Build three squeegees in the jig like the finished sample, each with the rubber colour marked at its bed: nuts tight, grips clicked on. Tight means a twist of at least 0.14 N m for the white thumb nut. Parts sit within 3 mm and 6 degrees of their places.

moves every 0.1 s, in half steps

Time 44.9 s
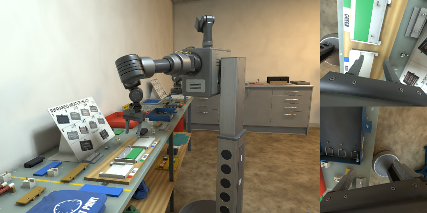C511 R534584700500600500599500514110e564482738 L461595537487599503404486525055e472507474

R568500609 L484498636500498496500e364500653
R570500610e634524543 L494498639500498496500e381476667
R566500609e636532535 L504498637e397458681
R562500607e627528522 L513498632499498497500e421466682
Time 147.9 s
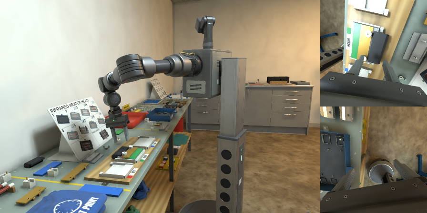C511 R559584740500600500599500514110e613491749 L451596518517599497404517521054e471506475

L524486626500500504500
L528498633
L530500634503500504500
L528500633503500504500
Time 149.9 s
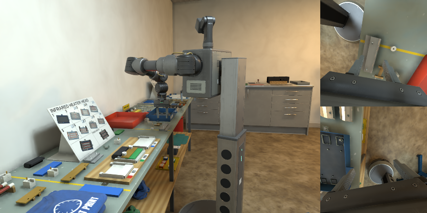C511 R559585741500600500599500514110e613491749 L503599640501600499402501522054e459506605

L507544514
L498528499
hold
L499500497500500500500
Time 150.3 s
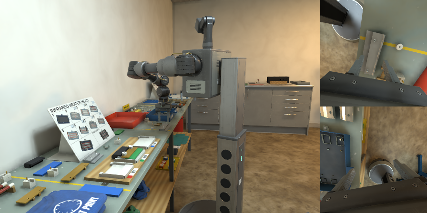C511 R559584741500600500599500514110e613491749 L503605642500600500402500522054e461511607

hold
L500500500
L498514499
L496540498e504522502
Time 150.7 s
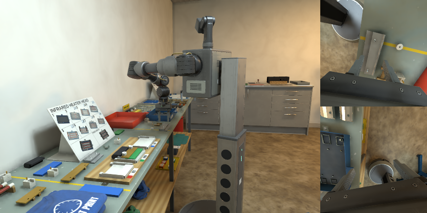C511 R559584741500600500599500514110e614491749 L504606642500600500402500522054e461512607

L499552497
L501548498
L500532500
L500516500
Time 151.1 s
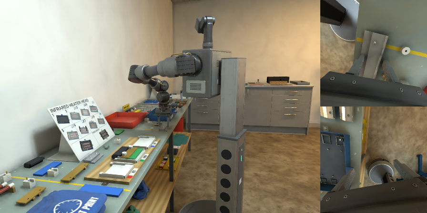C511 R559584741500600500599500514110e613491749 L503616642500600500402500522054e462518608

hold
hold
L499500497500500500475
hold
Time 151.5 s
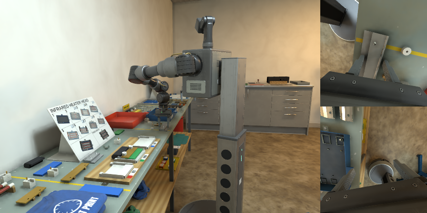C511 R559584741500600500599500514110e613491749 L503616641500600500402500522051e462518608

hold
L500500500
hold
hold
L500466500500504500500
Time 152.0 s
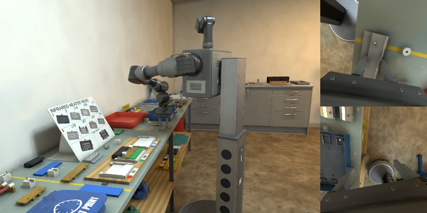C511 R559584741500600500599500514110e613491749 L503616641500600500402500522038e462518608

L498428499500506500500
L486398487502510501500
L473394468500512500500
L445426439500516500500e449430430
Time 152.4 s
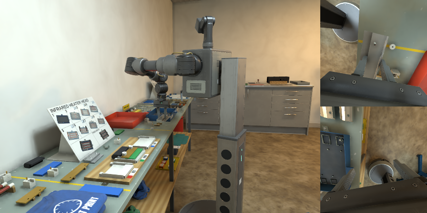C511 R559585741500600500599500514110e613491749 L500596637500600500404500529038e458505604

L421466414500518500500e439460400
L407492401500518500500e434482378
L406498398498518499500e442492371
L407498401500518500500e454490368
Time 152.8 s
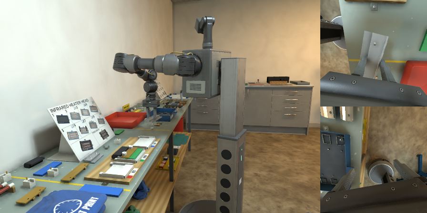C511 R558584741500600500599500514110e614491749 L481594617500600500409500542038e445499581

L411498403500518500500e466492367
L417496408500518500500e476490369
L425498416500516500500
L441498437499512502500
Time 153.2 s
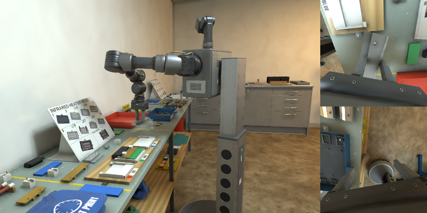C511 R559584741500600500599500514110e614491749 L464594599500600501415500552038e439498553

L462500458499506502500
L483498481
L495498496500502500500
hold
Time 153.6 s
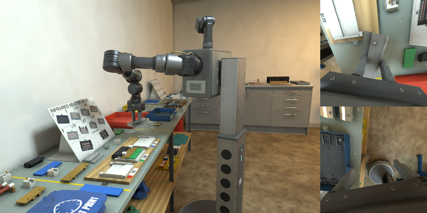C511 R559584741500600500599500514110e614491749 L460594596500600501416500555038e439498545

hold
hold
B500500504
B500500516
